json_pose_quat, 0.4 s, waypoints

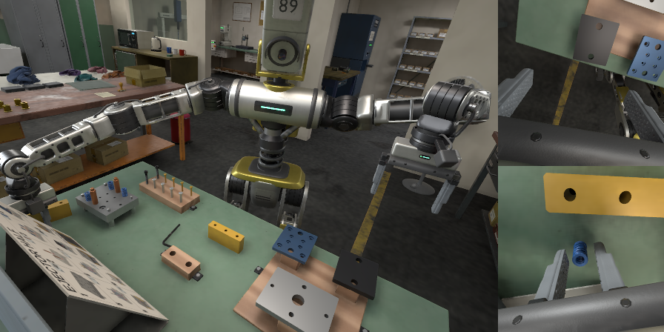R 479 -576 30, 0 0 -100, -95 31 0, 32. L 365 340 292, 0 0 -100, -26 -97 0, 110. Base. Camera 903 95 590, -86 -17 -47, -23 97 9
{"right": {"position": [0.479, -0.576, 0.030], "rotation": [0.002, -0.588, 0.809, 0.000], "gripper": 0.032}, "left": {"position": [0.365, 0.340, 0.292], "rotation": [0.001, -0.991, 0.131, 0.001], "gripper": 0.110}, "base": [0.000, 0.000, 0.000]}

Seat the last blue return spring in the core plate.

{"right": {"position": [0.480, -0.576, 0.028], "rotation": [0.003, -0.588, 0.809, 0.000], "gripper": 0.000}}
